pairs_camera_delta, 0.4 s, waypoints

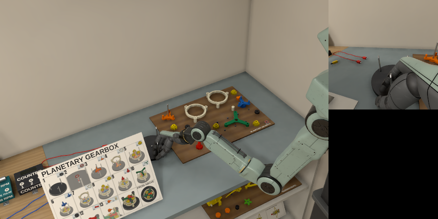R -34 204 1690, -51 81 29, -45 -54 71, 3, tips 19 39 149, 22 69 149, 8 52 89, -13 49 79. Base. Camera 1271, -8 -77 -64

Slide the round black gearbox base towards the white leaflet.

position x=+1 y=+4 z=-5 rotation rx=+0.2 ry=+0.0 rz=+0.2 grip=+1 thumb thumb_x=+0 thumb_y=+0 thumb_z=+0 index index_x=-1 index_y=+0 index_z=+0 middle middle_x=+0 middle_y=+1 middle_z=+2 ring ring_x=+0 ring_y=+0 ring_z=+0 | base forward=+0 left=+0 turn_left=+0.0
